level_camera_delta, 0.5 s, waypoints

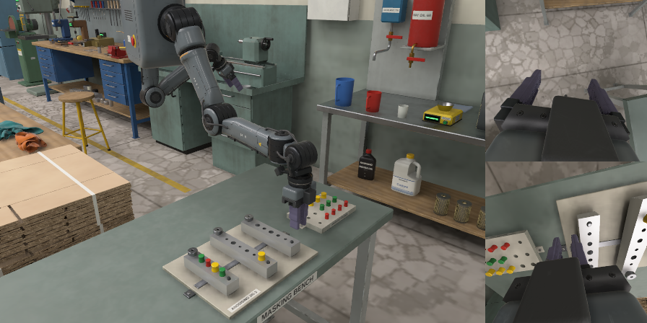R 149 622 1009, 0 100 -1, -71 -1 -71, 22. L -45 441 2000, 51 82 25, 44 0 -90, 94. Base. Camera 1526, -1 39 92, 100 2 0

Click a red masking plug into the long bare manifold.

R607512621501500500500 L500500500500500500500 B500500500
